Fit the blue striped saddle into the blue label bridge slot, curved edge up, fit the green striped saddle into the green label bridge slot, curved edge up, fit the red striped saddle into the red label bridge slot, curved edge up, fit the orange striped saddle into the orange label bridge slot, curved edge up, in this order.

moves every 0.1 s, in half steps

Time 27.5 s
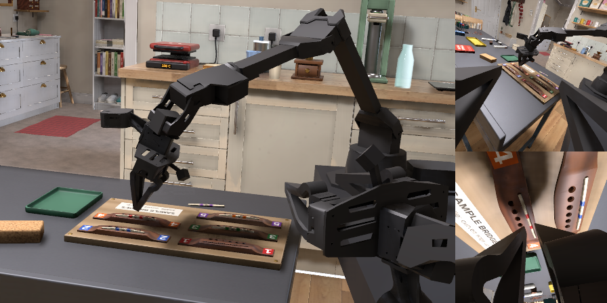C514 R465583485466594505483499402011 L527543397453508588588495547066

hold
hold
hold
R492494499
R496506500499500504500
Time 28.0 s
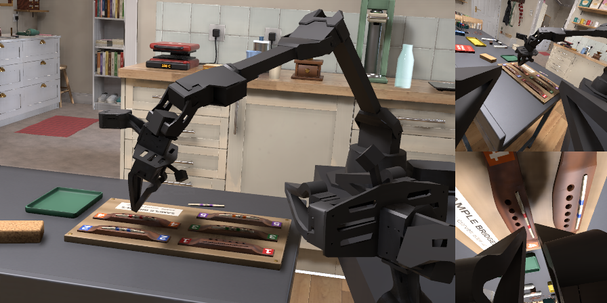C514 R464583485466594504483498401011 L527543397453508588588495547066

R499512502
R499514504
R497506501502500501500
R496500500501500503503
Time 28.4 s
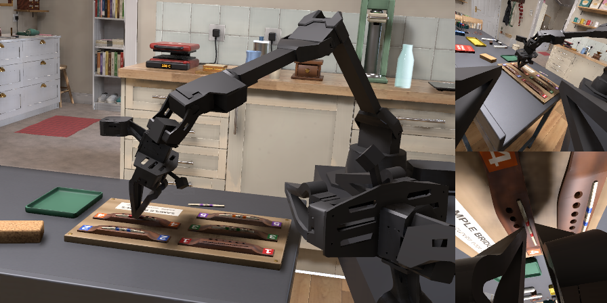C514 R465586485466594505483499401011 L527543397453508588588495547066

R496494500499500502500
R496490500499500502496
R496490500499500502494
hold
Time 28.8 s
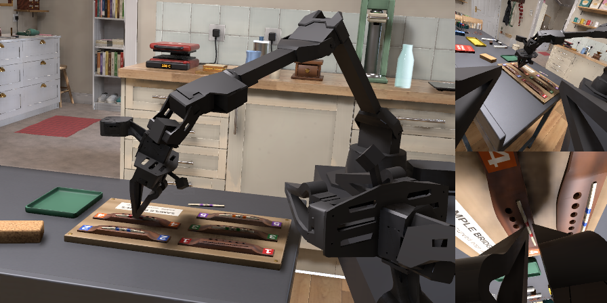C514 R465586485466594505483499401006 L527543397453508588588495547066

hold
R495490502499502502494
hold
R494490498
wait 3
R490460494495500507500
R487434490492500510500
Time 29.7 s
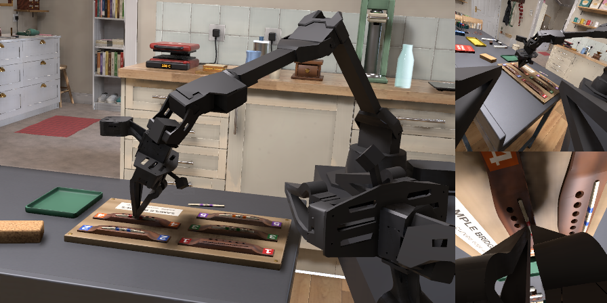C514 R465586486466594505483499402002 L527543397453508588588495547066

R485420490491500512500
R487412489
R503414482
R527428474494500509500
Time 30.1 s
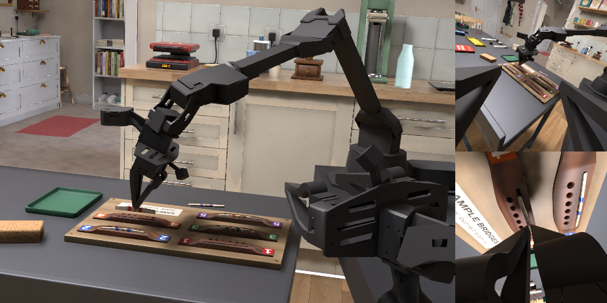C514 R464581485464593504482498402002 L527543397453508588588495547066

R557438458
R582448444496498505500
R598450431
R604452427496498505500
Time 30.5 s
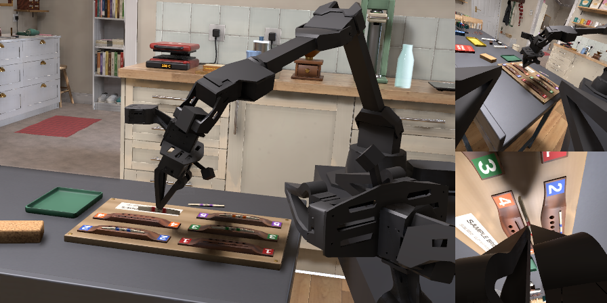C514 R477579477465593504482498402002 L527543397453508588588495547066

R608456428497498503500
R606460432
R597464439
R581470446
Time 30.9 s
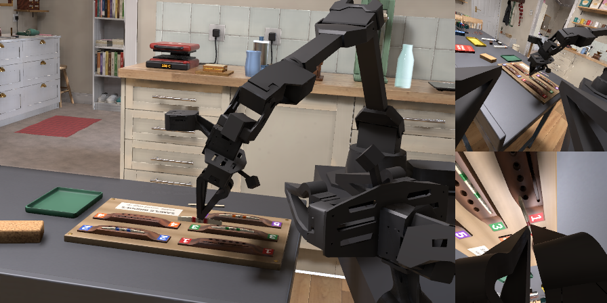C514 R494579467466594505482499402002 L527543397453508588588495547066

R564488458499498504500
R548504470499498502500
R531506480
R518506488
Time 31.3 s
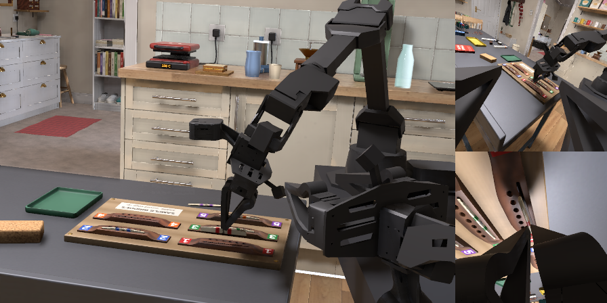C514 R503581462466594505483499402002 L527543397453508588588495547066

R507502492499500502500
hold
hold
hold
R499500497
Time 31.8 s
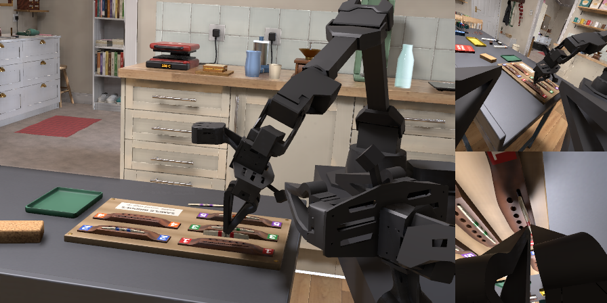C514 R503582462466594506482499402002 L527543397453508588588495547066

R498508499
R498512499
R498510499
R496504499
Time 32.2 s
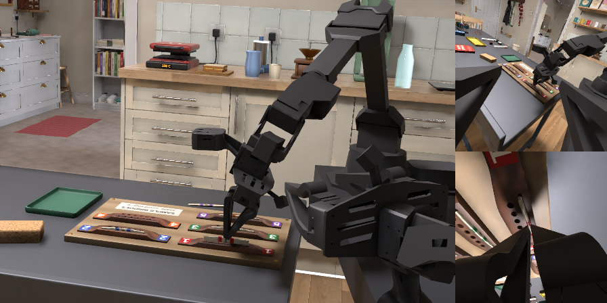C514 R503584462466594506482499402002 L527543397453508588588495547066

R496502499500500500500
R494500500
R493500502500502500500
hold
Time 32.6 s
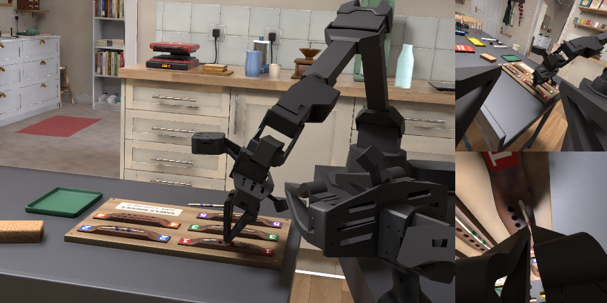C514 R503586462466594506482500402002 L527543397453508588588495547066

hold
hold
R493492502499502502510
R493492502499502502509
hold
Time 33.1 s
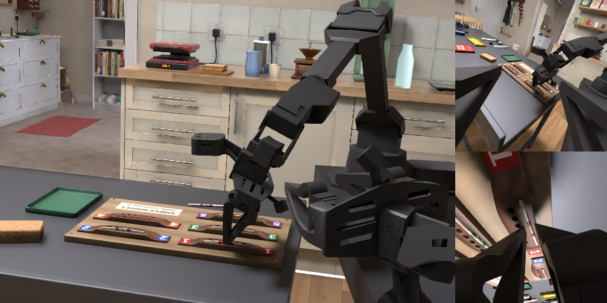C514 R503586463466594506482500402011 L527543397453508588588495547066

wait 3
R490464494494500504500
R488440491491500507500
R491432507
R495430528
R501440556491500505500
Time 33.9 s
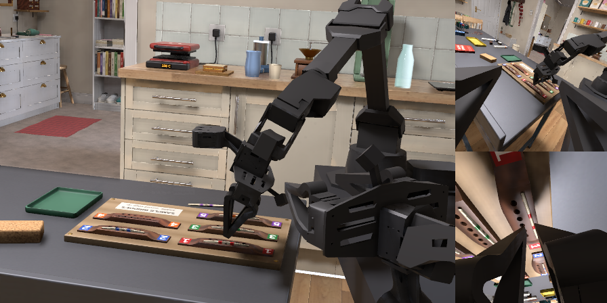C514 R504583464466594506482499402011 L527543397453508588588495547066

R506452578
R511460592494500504500
R512464599
R514470591
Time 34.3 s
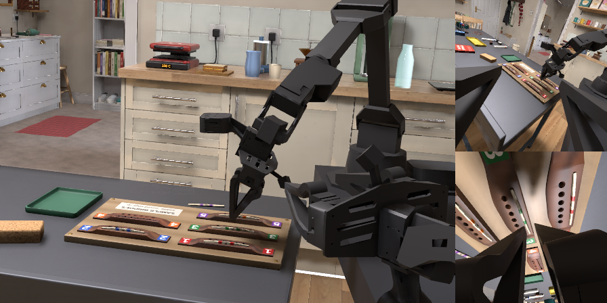C514 R506580478466594505482499402011 L527543397453508588588495547066

R510476579
R506482562
R502484548
R500486532496500505500
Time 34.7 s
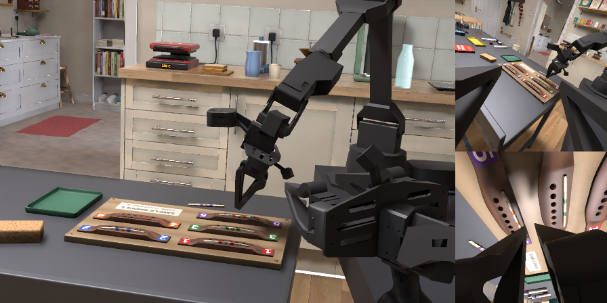C514 R508581490466594505482499402011 L527543397453508588588495547066

R499488519
R497486507
hold
hold
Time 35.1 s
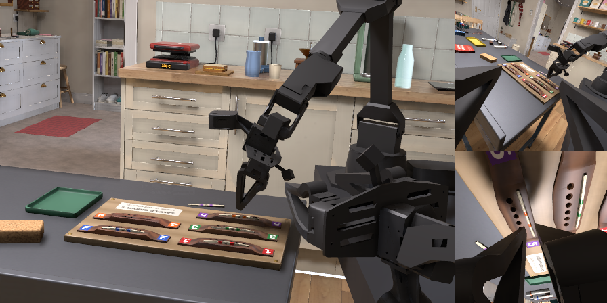C514 R509582492466594506482499402011 L527543397453508588588495547066

hold
R494496498497500503500
R498512499497500501500
R500520500
R499522502500500500500
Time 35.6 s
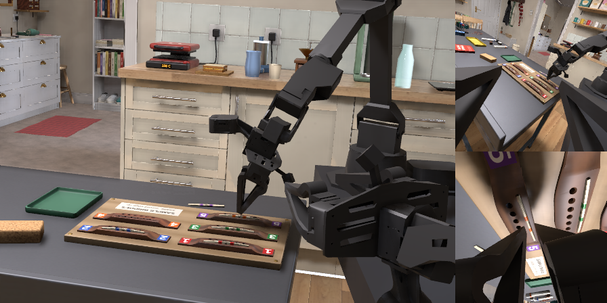C514 R509585492466594505482499402011 L527543397453508588588495547066

R499516502
R497508501502500501503
R496500499499500502500
R494496498
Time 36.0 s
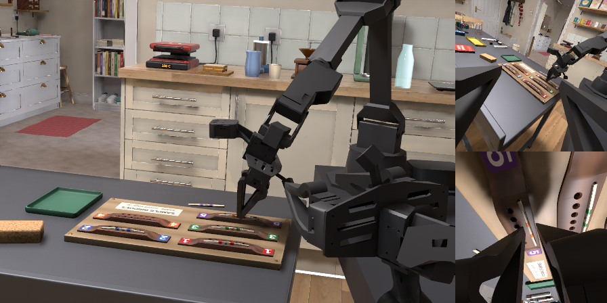C514 R510586493466594506482499402014 L527543397453508588588495547066

R494496498499500502494
hold
hold
hold
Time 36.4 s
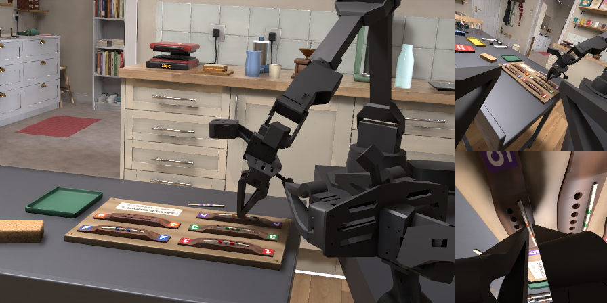C514 R510586493466594506482499402005 L527543397453508588588495547066

R494496498499500502495
hold
R496486494497500503500
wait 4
R493472491494500504500
R490458487491500507500
R488448487
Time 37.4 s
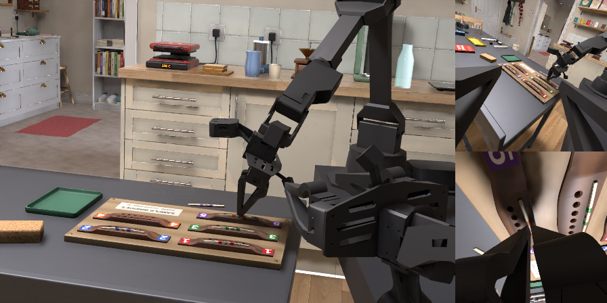C514 R509585493466594506482500402002 L527543397453508588588495547066

R484440485490500509500
R469448486493500508500
R454460486496500505500
R426466486
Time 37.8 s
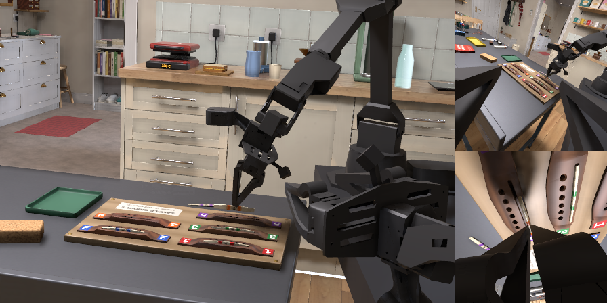C514 R506580491464593504483498401002 L527543397453508588588495547066

R401474485497502501500
R383480482
R372480480
R367482478497502501500
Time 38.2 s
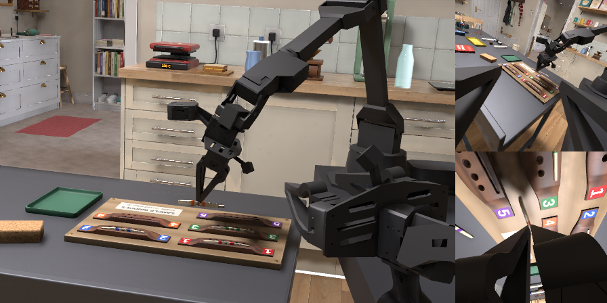C514 R489579489465593504483498401002 L527543397453508588588495547066

R369484478
R379488480497502501500
R394492484
R417494487
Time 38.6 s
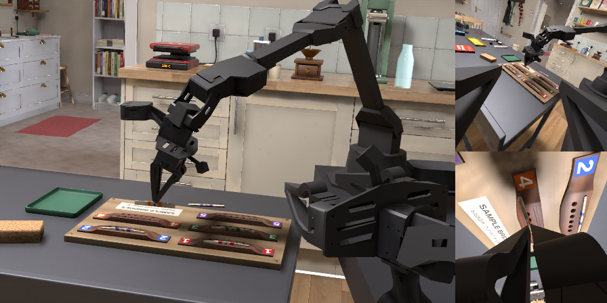C514 R471580487466594505483498401002 L527543397453508588588495547066

R436496488
R455496489
R467494491496500505500
R477490493
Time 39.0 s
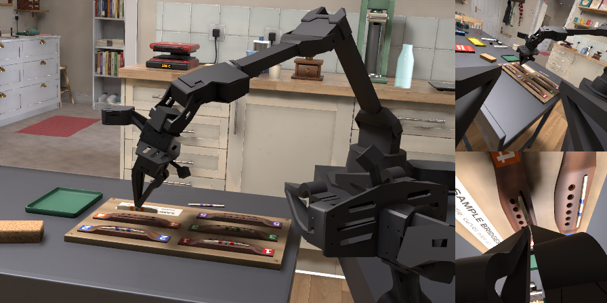C514 R465582486466594504483498402002 L527543397453508588588495547066

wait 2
R489482496
hold
R491484496
R494492498497500503500
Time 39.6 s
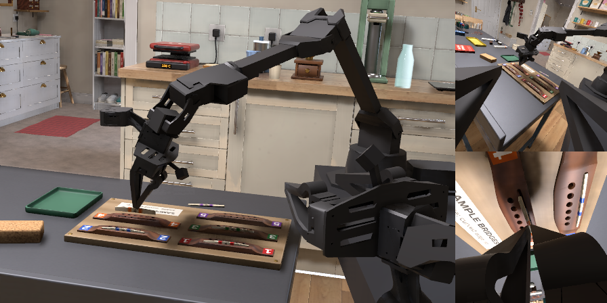C514 R464582485465594504483498402002 L527543397453508588588495547066

R498502499499500502500
R502508501
R502508501500500500500
R498504499
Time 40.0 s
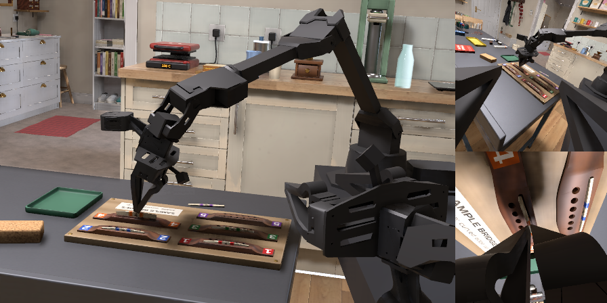C514 R465584486466594504483498402002 L527543397453508588588495547066

R496500499
R496498499
R496500500
hold
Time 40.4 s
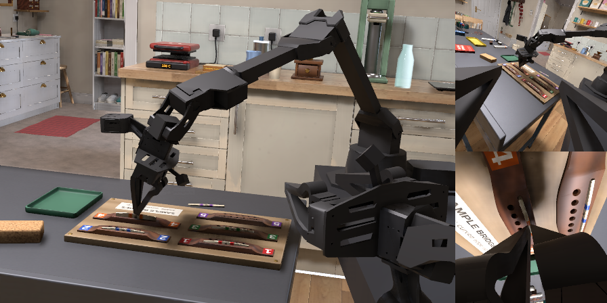C514 R465585486466594504483498402002 L527543397453508588588495547066

R497498503500500500500
R495494502
hold
hold
